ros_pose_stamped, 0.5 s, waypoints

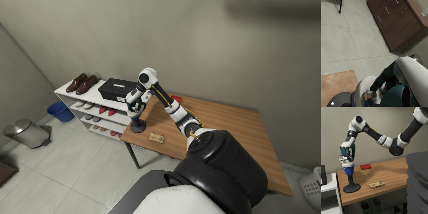R 460 -286 210, 0 0 -100, 37 93 0, 6, tips 14 31 124, 15 61 125, 6 44 74, -10 40 66, -22 39 60. Base. Head -47 45. Camera 56 -64 687, 47 -51 -72, -73 -68 1
pose: {position: {x: 0.4601, y: -0.2857, z: 0.2103}, orientation: {x: 0.189, y: 0.982, z: -0.001, w: 0.000}}
gripper: {position: 0.0065}
thumb: {thumb_x: 0.0144, thumb_y: 0.0309, thumb_z: 0.1239}
index: {index_x: 0.0155, index_y: 0.0612, index_z: 0.1248}
middle: {middle_x: 0.0063, middle_y: 0.0436, middle_z: 0.0740}
ring: {ring_x: -0.0097, ring_y: 0.0404, ring_z: 0.0660}
little: {little_x: -0.0215, little_y: 0.0393, little_z: 0.0595}
base: {forward: 0.0000, left: 0.0000, turn_left: 0.000}
head: {pan: -0.819, tilt: 0.787}

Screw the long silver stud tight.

pose: {position: {x: 0.4590, y: -0.2859, z: 0.2100}, orientation: {x: 0.640, y: 0.768, z: 0.001, w: 0.002}}
gripper: {position: 0.0000}
thumb: {thumb_x: 0.0163, thumb_y: 0.0445, thumb_z: 0.1196}
index: {index_x: 0.0177, index_y: 0.0483, index_z: 0.1204}
middle: {middle_x: 0.0064, middle_y: 0.0438, middle_z: 0.0690}
ring: {ring_x: -0.0096, ring_y: 0.0404, ring_z: 0.0610}
little: {little_x: -0.0208, little_y: 0.0394, little_z: 0.0551}
head: {pan: -0.817, tilt: 0.787}
